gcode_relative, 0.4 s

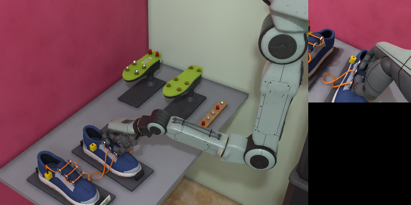R 567 190 902, 27 20 -94, 96 -1 27, 9, tips 23 36 129, 23 76 131, 8 52 89, -13 49 80. Base. Camera -248 897 1928, 52 -60 -61, -76 -65 -1

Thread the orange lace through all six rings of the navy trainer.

G91 G1 X-0.2 Y0.2 Z-3.5 A0.0 B0.0 C0.0 S6.1
M100 (thumb) -0.5 1.9 0.2
M100 (index) 0.5 -3.4 -0.1
